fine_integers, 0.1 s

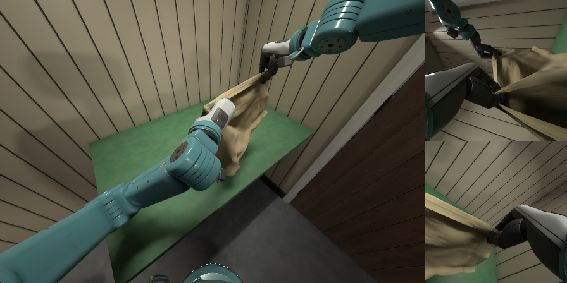R 628 -164 382, 35 4 -94, 87 35 34, 0, tips 16 37 125, 16 52 126, 6 45 62. L 505 -3 330, 85 23 -47, -49 65 -58, 1, tips 19 -36 124, 20 -53 126, 7 -50 126. Base. Head 0 45. Camera 152 2 563, 71 0 -71, 0 -100 0
62793,-16377,38199,16183,23514,3413,0,1553,3696,12487,1645,5214,12581,638,4489,6248,50549,-289,32970,-9698,18325,-2762,122,1874,-3574,12448,2004,-5347,12584,698,-5046,12572,0,0,0,-20,7858

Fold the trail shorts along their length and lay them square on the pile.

62615,-16553,38320,16180,23512,3453,14,1967,7077,10829,2400,1889,10708,638,4489,6284,50350,-409,33076,-9700,18306,-2747,0,1949,-6842,10887,1877,-3171,11487,496,-3798,11877,-1284,-1898,281,-40,7859
